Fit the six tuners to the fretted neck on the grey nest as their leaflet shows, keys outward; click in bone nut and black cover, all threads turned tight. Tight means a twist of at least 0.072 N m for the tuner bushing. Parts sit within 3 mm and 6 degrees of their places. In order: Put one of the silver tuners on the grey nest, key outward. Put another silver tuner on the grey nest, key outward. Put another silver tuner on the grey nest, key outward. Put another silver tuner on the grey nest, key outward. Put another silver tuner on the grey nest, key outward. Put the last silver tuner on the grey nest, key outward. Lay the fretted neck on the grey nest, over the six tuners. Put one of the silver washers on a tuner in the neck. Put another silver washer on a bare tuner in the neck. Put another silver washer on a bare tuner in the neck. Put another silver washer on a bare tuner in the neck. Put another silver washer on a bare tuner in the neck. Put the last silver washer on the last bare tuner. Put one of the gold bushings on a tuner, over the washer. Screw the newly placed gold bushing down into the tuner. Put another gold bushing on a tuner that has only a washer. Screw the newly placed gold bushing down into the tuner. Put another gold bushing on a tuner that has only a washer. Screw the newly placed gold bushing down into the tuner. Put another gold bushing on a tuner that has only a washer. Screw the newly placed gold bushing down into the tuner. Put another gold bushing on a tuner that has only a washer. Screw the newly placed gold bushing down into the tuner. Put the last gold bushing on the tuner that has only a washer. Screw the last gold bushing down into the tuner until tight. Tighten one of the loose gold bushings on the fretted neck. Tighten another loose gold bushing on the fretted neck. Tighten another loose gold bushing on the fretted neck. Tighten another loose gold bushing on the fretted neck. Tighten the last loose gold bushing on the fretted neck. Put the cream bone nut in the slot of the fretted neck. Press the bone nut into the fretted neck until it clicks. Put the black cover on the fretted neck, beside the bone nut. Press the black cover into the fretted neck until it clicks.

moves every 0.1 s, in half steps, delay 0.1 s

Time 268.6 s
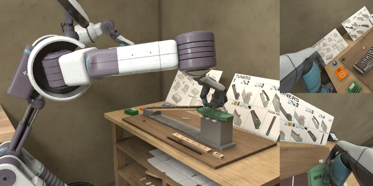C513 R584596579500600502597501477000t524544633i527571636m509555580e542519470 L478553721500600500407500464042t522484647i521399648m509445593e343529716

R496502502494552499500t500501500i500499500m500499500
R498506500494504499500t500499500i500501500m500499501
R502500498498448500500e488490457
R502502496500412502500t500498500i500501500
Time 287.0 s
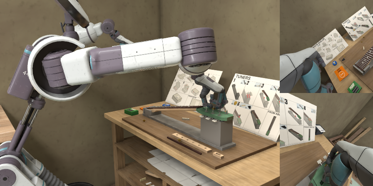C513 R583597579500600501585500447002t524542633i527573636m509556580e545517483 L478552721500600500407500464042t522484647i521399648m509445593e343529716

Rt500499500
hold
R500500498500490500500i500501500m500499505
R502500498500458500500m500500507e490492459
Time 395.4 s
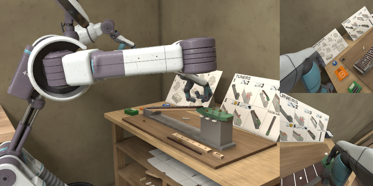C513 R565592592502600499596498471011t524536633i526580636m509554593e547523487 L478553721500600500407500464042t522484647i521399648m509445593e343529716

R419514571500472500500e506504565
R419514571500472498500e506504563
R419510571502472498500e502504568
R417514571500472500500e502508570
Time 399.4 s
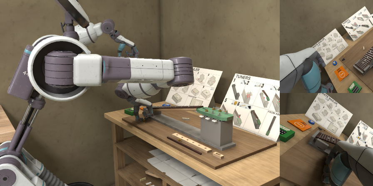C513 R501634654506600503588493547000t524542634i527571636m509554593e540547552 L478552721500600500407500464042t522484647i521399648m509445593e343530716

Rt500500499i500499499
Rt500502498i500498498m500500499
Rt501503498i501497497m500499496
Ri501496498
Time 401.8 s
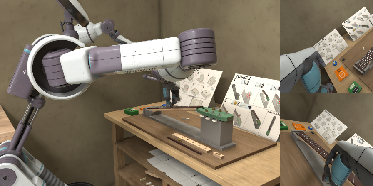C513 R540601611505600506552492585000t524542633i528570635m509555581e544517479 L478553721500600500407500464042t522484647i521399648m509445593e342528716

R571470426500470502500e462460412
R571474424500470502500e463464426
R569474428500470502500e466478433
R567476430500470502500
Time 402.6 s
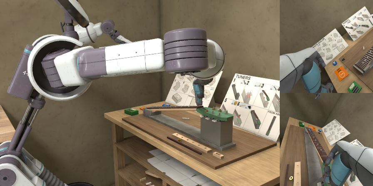C513 R568590580502600508511492599000t524542633i528570635m509555581e531516446 L478553721500600500407500464042t522484647i521399648m509445593e342529716

R558484437500476502500
R547496450500482502500e497518492
R529514469498486502500e504510504
R513530487498492502500
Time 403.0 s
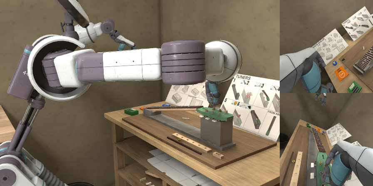C513 R580587567500600508495492599000t524542633i528570635m509555581e528523441 L478552721500600500407500464042t522484647i521399648m509445593e342529716

R502528498498496502500
hold
R500500502
hold
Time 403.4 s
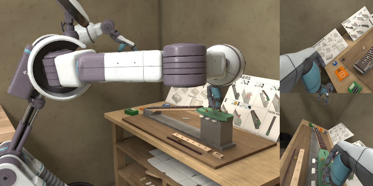C513 R581591566499600508492492599000t524542633i528570635m509555581e529525442 L478553721500600500407500464042t522484647i521399648m509445593e342528716

hold
hold
R500502502
R500504504
R498506502
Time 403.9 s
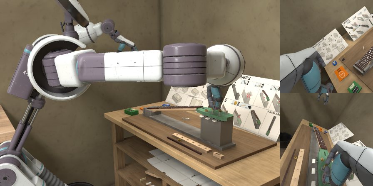C513 R580592566499600507492493599000t524542633i528570635m509555581e529525442 L478552721500600500407500464042t522484647i521399648m509445593e342528716

R498506500
R500506500
R500506500
hold
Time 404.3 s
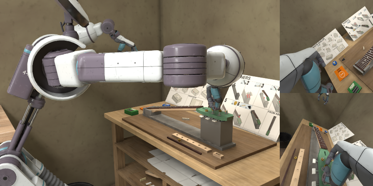C513 R580592567499600507492493599000t524542633i528570635m509555581e530525442 L478552721500600500407500464042t522484647i521399648m509445593e342528716

hold
R500502500
R500498500
R500496498
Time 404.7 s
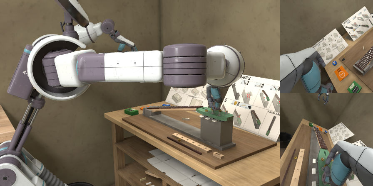C513 R580592567499600507492493599000t524542633i528570636m509555581e530525442 L478553721500600500407500464042t522484647i521399648m509445593e342528716

hold
R502500498
R502504500
R500506500
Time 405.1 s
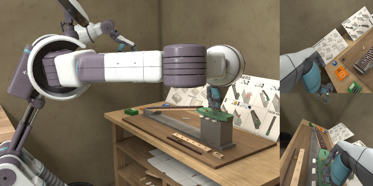C513 R580592566499600507492493599000t524542633i528570635m509555581e529525442 L478552721500600500407500464042t522484647i521399648m509445593e342528716

R500506500
hold
hold
hold
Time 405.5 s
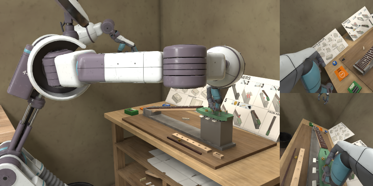C513 R580593566499600507492493599000t525542633i528570635m509555581e529526442 L478552721500600500407500464042t522484647i521399648m509445593e342528716

hold
hold
hold
hold
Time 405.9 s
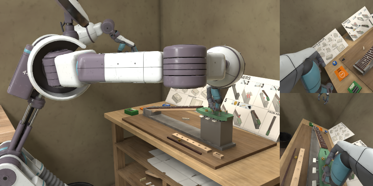C513 R580593566499600507492493599000t525542633i528570635m509555581e529526442 L478552721500600500407500464042t522484647i521399648m509445593e342528716

hold
R500506502t500506497i500495498m500501499
R500512502
R502514500m500501498
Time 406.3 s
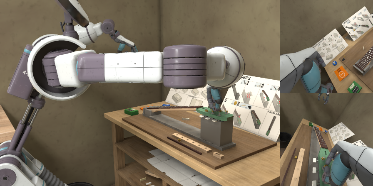C513 R580594566499600507492493599000t524542633i527570636m509555580e529526442 L478552721500600500407500464042t522484647i521399648m509445593e342528716

R502510500i501494497
R500508500
R500506500500504500500
R500506500500524500500e491484487
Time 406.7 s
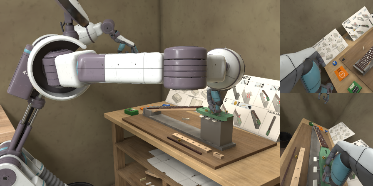C513 R581596566499600507492493599000t524542633i527570636m509556579e530527442 L478552721500600500407500464042t522484647i521399648m509445593e342528716

R500506498498546500500
R500504496498558498500
R500504496500556498500
R498504496502552498500
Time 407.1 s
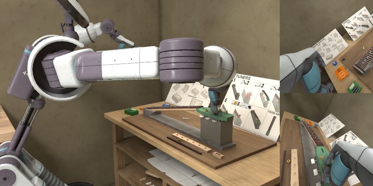C513 R581596566502600506525494597000t524542633i527570636m509556579e527522439 L478552721500600500407500464042t522484647i521399648m509445593e342529716

R498504496500552498500
R498504498500552500500
R498504498500554500500
R500504498498558498500
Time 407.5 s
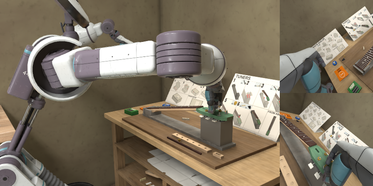C513 R581596566503600506559493581000t524542633i527570636m509556579e525517437 L478552721500600500407500464042t522484647i521399648m509445593e343529716

R500504498498558498500
R498504498500566498500e520504528
R498504498498578498500
R498502500498588498500e542490570
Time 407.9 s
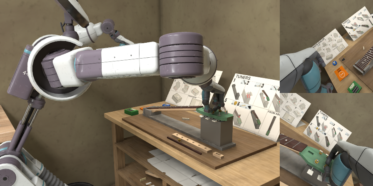C513 R580596565505600504589493546000t524542633i527570636m509556579e527518439 L478552721500600500407500464042t522484647i521399648m509445593e342529716

R498502502498596498500
R498500502496602498500e556490612
R498500502494604497500
R498500502494590497500t501503499i501496498e544498610
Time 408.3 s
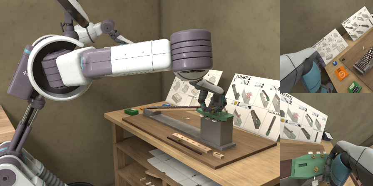C513 R580596564506600500597494477000t524542633i527570636m509556579e536517456 L478552721500600500407500464042t522484647i521399648m509445593e343529716

R496500502494552497500t500501500i500499500
R496500500496518500500t500499500i500501500
hold
R498502500498498500500t500498500i500502500
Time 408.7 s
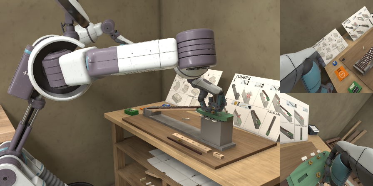C513 R579596564506600497585493447000t523542633i527570636m509556579e542517470 L478553721500600500407500464042t522484647i521399648m509445593e343529716

Rt500498500i499503500m500500501
Rt500495500i499505500
Rt500497500i499506499m500499506
Rt501499500m500498509
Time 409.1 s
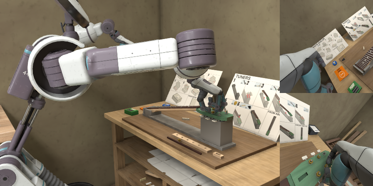C513 R579596565507600496585492448006t523538633i526575636m509556580e542517470 L478553721500600500407500464042t522484647i521399648m509445593e342529716

Rt501501500m500499509
Rm500500507
R500500498t500501500i500499500
Ri500499500m500500503
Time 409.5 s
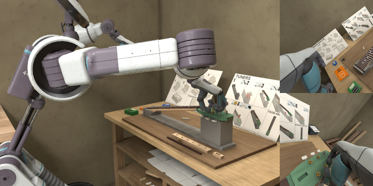C513 R579596564507600496585492448007t524539633i526578635m509554591e542517470 L478552721500600500407500464042t522484647i521399648m509445593e342529716

hold
hold
R500500500500458502500t500502500i500499500
R502500502500414502500i500498499m500500499e464494408
R502498496502398500500t500501500i500499500m499500500
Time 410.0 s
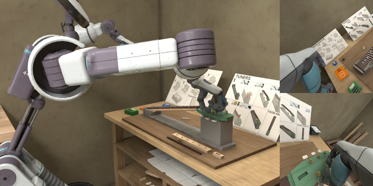C513 R579597565506600496591493458006t524539633i526577635m509554593e541517467 L478553721500600500407500464042t522484647i521399648m509445593e342529716

R502496496504400500500i500499500e446508387
R502502496504404500500t500503499i500497499m500500498
R504500500504408500500t500501500i500500501m500501500e451504417 Le500500500
R504502500504418502500i500501500m500500501e461488444 Le498502500
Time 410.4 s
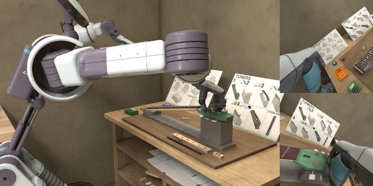C513 R580596564507600500595493529003t524541633i527575635m508554592e531518446 L478552720500600500407500464042t522484647i521399648m509445593e342528715

R504498500504430502500t500499501
R502498500504438502500
R502498500504442502500t500499500e489492487
R504498500504446502500
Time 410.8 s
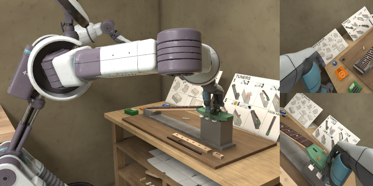C513 R580597565505600504567494574003t524541633i527576635m508554593e525516438 L478552721500600500407500464042t522484647i521399648m509445593e342529716

R504498502504450502500
R504500502502448502500t500503500i500498500e506536499
R502500502502446502500t500505500i500496500e512556503 Le500498500
R502500502502444502500i500496500
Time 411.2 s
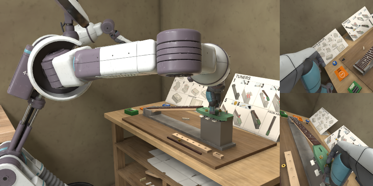C513 R580596565503600506534493594003t524541633i527575635m508554593e525518437 L478552721500600500407500464042t522484647i521399648m509445593e342529716

R502500502502452502500t500499500i500496500
R502500504502474502500t500499500i500499500
R500500502502502502500t500502498i500497498m500500498
R498500498500530500500m500500496
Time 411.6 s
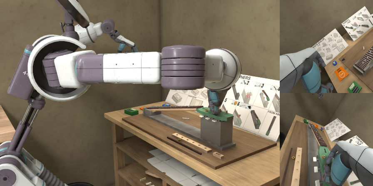C513 R580596566500600507503493600000t524543633i527572635m508554593e528526440 L478553721500600500407500464042t522484647i521399648m509445593e342528715

R498500496498550500500
R498500496500556500500t501504499i501497499m500500496e486464483
R498500498500554498500t501504499i501496499m500500496 Le502506502
R498500498500552498500t501505498i501495498m500500496e492462497
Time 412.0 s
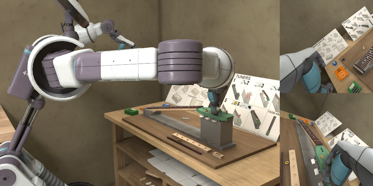C513 R580596565502600507533493594000t524544633i527572635m508554589e525521437 L478552721500600500407500464042t522484647i521399648m509445593e342528716

R498500500500552500500i501494497m501500496
R498500500500556500500t501506498m501500496
R496500498498560498500i501493497m500500497
R496500498498562496500m500501497e514504519
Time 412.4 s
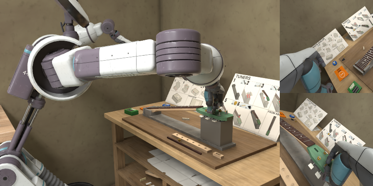C513 R580596565503600506566494575000t524544633i527572635m509554583e525517437 L478553721500600500407500464042t522484647i521399648m509445593e343529716

R498500500498572498500t500506497
R498502500498582498500m500501498e537494558
R498502500498590498500
R496502502498596498500e553488603
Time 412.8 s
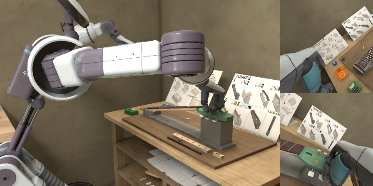C513 R580596564506600503595494532000t525545633i527572636m509555580e529517444 L478552721500600500407500464042t522484647i521399648m509445593e343529716

R496502502496602498500
R498500502496604498500i501494497m500500499e553494625
R498500502494576499500t500503499i500497499
R498500502494534499500t501500500i500501500m500500501
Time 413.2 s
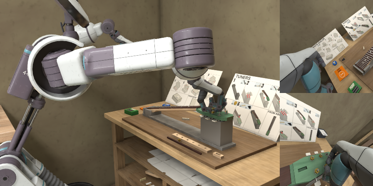C513 R579596564506600499592494461000t524544633i527572636m509556579e540516465 L478553721500600500407500464042t522484647i521399648m509445593e343529716

R500500500496480500500t500499500m500500501
R502502498498430500500i500501500e473492427
R502500496500404500500t500498500i500501500
R502498496502398502500t500497500i500503500e446504385
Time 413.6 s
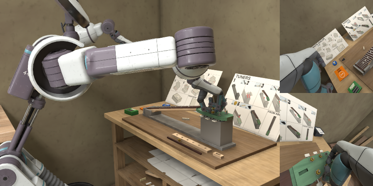C513 R579597565507600497595493469000t524544633i527573636m509555580e539515464 L478553721500600500407500464042t522484647i521399648m509445593e343529716

R504500496502402502500
R504500498504406500500t500499500e448514409
R504500500504416500500m500499506e456496432
R502498500504426502500m500498509
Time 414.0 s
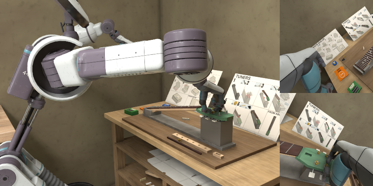C513 R580597565507600501592494539004t524541633i527576636m509555580e529517444 L478552721500600500407500464042t522484647i521399648m509445593e342529716

R502500500504434502500m500499509e478488472
R504494500506440503500m500500507
R504498500504446502500
R504502500502450502500
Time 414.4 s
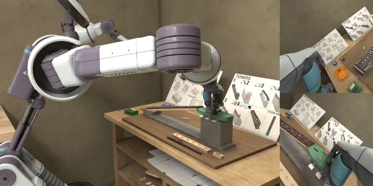C513 R580596565505600505562493578003t524541633i527576636m509554590e525514438 L478552721500600500407500464042t522484647i521399648m509445593e343529716

R504500502502450502500t500501500i500498500m500501501
R504500502502448502500t500505500i500495500e510550499
R502500502502446502500i501495500
R502502502502446502500t500504500i501495500
